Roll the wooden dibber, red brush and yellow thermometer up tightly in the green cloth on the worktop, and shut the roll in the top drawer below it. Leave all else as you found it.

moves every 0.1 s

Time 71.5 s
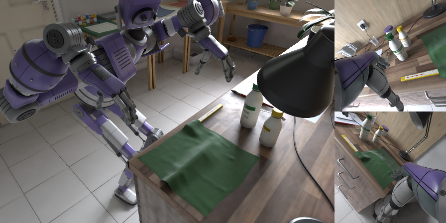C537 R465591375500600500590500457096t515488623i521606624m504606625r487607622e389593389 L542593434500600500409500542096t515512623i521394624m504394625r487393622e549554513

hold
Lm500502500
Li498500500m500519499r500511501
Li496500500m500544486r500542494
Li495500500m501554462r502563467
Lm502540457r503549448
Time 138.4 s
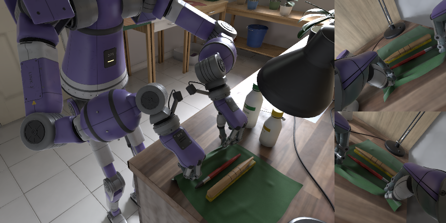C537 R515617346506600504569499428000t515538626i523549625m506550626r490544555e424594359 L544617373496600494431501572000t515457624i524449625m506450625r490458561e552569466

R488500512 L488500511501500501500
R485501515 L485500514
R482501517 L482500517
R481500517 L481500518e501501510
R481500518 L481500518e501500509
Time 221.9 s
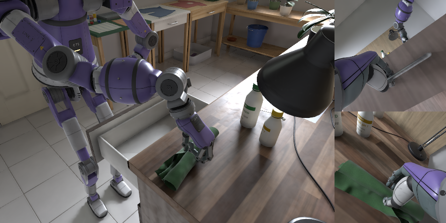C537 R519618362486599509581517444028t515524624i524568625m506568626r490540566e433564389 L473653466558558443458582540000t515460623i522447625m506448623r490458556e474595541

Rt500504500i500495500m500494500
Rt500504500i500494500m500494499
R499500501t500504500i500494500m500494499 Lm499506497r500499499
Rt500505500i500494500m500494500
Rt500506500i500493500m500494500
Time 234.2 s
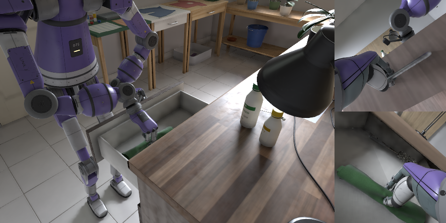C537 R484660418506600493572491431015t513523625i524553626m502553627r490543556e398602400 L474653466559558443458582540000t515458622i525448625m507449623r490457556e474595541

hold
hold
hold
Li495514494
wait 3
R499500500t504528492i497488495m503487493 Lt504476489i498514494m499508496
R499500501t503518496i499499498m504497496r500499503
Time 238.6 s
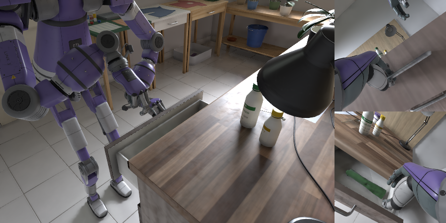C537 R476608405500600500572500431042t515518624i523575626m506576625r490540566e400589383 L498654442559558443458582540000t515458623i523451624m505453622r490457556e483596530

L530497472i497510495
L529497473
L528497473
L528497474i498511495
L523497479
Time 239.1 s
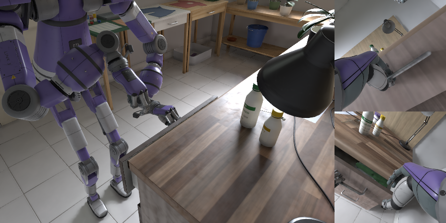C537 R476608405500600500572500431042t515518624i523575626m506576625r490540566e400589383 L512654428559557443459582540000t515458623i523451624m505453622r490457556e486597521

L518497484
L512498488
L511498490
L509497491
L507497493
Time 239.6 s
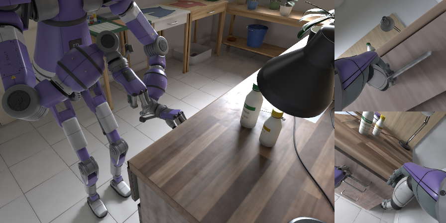C537 R476608405500600500572500431042t515518624i523575626m506576625r490540566e400589383 L519654422559557443459582540000t516458623i524452624m505453622r490457556e487598515

hold
L501498499
hold
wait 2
L500498499
L501498498
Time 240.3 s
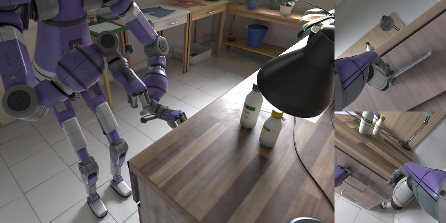C537 R476608405500600500572500431042t515518624i523575626m506576625r490540566e400589383 L520654421559557443459582540000t515458623i524452624m505453622r490457556e487598514

L502498498
L502498498
L502498498
L502498498
L502498497
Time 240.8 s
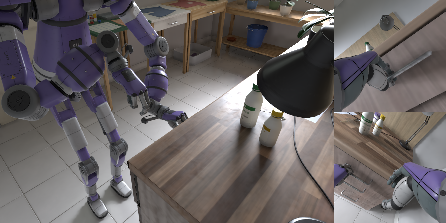C537 R476608405500600500572500431042t515518624i523575626m506576625r490540566e400589383 L521654420559557443459582540000t515458623i524452624m505453622r490457556e488598513

L502498497
L502498498
L502498498
L502498498
L502498498
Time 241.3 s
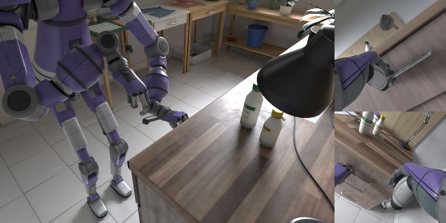C537 R476608405500600500572500431042t515518624i523575626m506576625r490540566e400589383 L523654418559557443459582540000t515458623i524452624m505453622r490457556e488598512

L502498498
L502498498
L502498498
L502498497
L502498497
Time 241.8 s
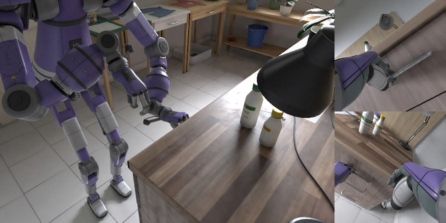C537 R476608405500600500572500431042t515518624i523575626m506576625r490540566e400589383 L524654417559557443459582540000t515458623i524452624m505453622r490457556e488598511

L502498498
L502498498
L502498498
L503498497
L504498497i496509496
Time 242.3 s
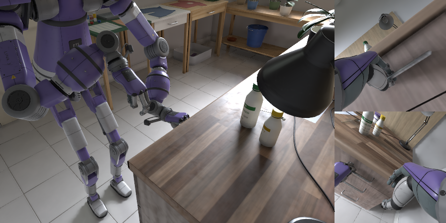C537 R476608405500600500572500431042t515518624i523575626m506576625r490540566e400589383 L524654417559558443459582540000t515458623i524452624m505453622r490457556e488598511

L504498496
L505498496
L500499500i497510495
hold
hold
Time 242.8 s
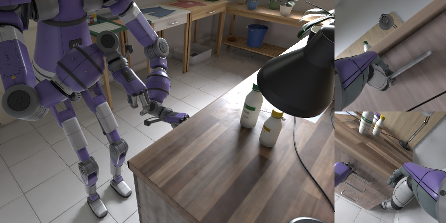C537 R476608405500600500572500431042t515518624i523575626m506576625r490540566e400589383 L524654416559557443459582540000t515458623i522451624m505453622r490457556e488598510

Lt504476489i498511495
hold
hold
L500500500500500500500
hold
hold
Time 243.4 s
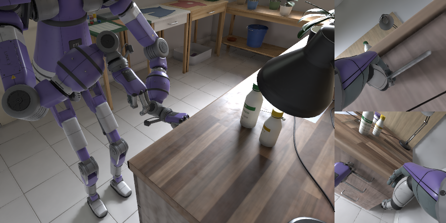C537 R476608405500600500572500431042t515518624i523575626m506576625r490540566e400589383 L524654416559557443459582539000t515458623i522451625m505453622r490457556e488598510

hold
Lt504477489i498511495
L500498500t502488495i500502498m500497500r500501503
L500497501t501508500i502488501m501484502r500501505
L500497501t500520501i503478501m501475503r500503509
L500499501501500501500t500522501i501482501m501479503
Li501487500m501486502r500501505
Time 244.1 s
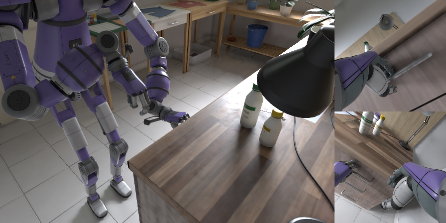C537 R476608405500600500572500431042t515518624i523575626m506576625r490540566e400589383 L524653417559557443459582540028t515478624i523434625m506435624r490460565e488598511

L501501500t500505500i500491500m501489502
Li501491500m501489502
Lt500498500i501492501m501488502
Li501492501m501488502
Li501492502
Lm500489503
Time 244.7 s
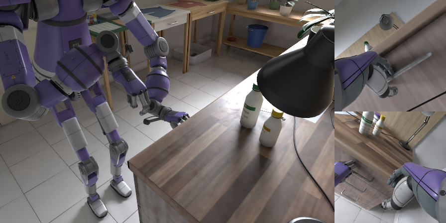C537 R476608405500600500572500431042t515518624i523575626m506576625r490540566e400589383 L524653417559557443458582540034t515479624i523429624m507430624r490460566e488598511

L502499498m500489503
Li501492501m500489502
Li501492501
L502500498
hold
L502500499i501492501m500490502
L501499500i501492501
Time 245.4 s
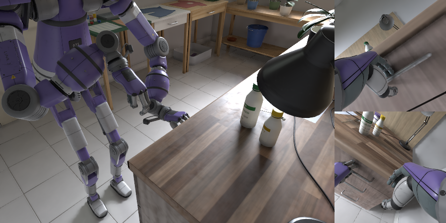C537 R476608405500600500572500431042t515518624i523575626m506576625r490540566e400589383 L523653418559557443458582540036t515479624i524428625m506427625r490460566e488598512

L498496502i501492501
L494493506
L489490511
L484489516i500502500m500501500
L478489521i499506500m500507499
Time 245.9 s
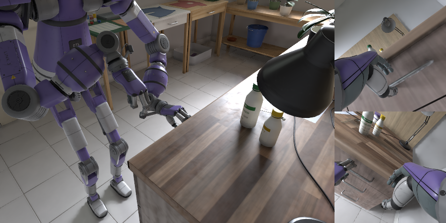C537 R476608405500600500572500431042t515518624i523575626m506576625r490540566e400589383 L518648423559558443458582540043t515479624i524422626m506420627r490460566e489596518

L474491525i499506499m500508498
L470494528i500504499
L468496530m500503499e494495523
L466497532m500501500e494495521
L469498529
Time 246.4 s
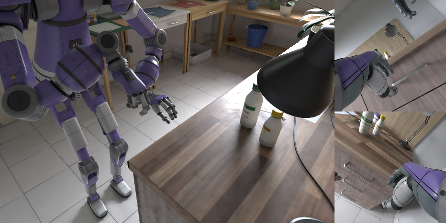C537 R476608405500600500572500431042t515518624i523575626m506576625r490540566e400589383 L502645438558558443458581540036t515479624i524427625m506427625r490460566e486593531

L482499517
hold
L500499500
hold
L500500500
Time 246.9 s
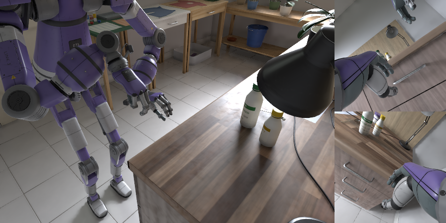C537 R476608405500600500572500431042t515518624i523575626m506576625r490540566e400589383 L499644441558558443458582540036t515478624i524427625m506427625r490460566e485593534

hold
hold
hold
hold
hold
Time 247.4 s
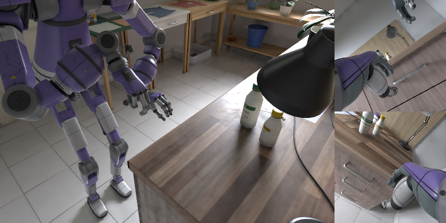C537 R476608405500600500572500431042t515518624i523575626m506576625r490540566e400589383 L499645441558558443458582540036t515478624i524427625m506427625r490460566e485593534

done
